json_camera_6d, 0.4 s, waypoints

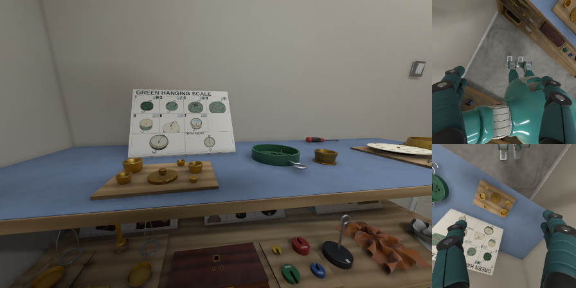R -163 -284 225, 0 97 22, -77 14 -62, 126, tips 0 -75 146, 12 74 147, -12 74 147. L -296 -200 -125, 0 97 22, 77 -14 62, 126, tips 0 75 145, 12 -74 147, -12 -74 147. Base. Head -40 13. Camera 174, 0 -97 -22
{"right": {"position": [-0.163, -0.284, 0.225], "rotation": [0.638, 0.173, -0.750, -0.770, 0.143, -0.622], "gripper": 0.126, "thumb": [0.000, -0.075, 0.146], "index": [0.012, 0.074, 0.147], "middle": [-0.012, 0.074, 0.147]}, "left": {"position": [-0.296, -0.200, -0.125], "rotation": [-0.640, -0.172, 0.749, 0.768, -0.145, 0.624], "gripper": 0.126, "thumb": [0.000, 0.075, 0.145], "index": [0.012, -0.074, 0.147], "middle": [-0.012, -0.074, 0.147]}, "base": [0.000, 0.000, 0.000], "head": [-0.695, 0.226]}

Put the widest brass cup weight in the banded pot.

{"right": {"position": [-0.166, -0.269, 0.234], "rotation": [0.642, 0.172, -0.747, -0.767, 0.144, -0.625], "gripper": 0.120, "thumb": [0.000, -0.066, 0.146], "index": [0.012, 0.065, 0.147], "middle": [-0.012, 0.065, 0.147]}, "left": {"position": [-0.296, -0.200, -0.125], "rotation": [-0.640, -0.172, 0.749, 0.768, -0.145, 0.624], "gripper": 0.126, "thumb": [0.000, 0.075, 0.145], "index": [0.012, -0.074, 0.147], "middle": [-0.012, -0.074, 0.147]}, "base": [0.000, 0.000, 0.000], "head": [-0.695, 0.226]}
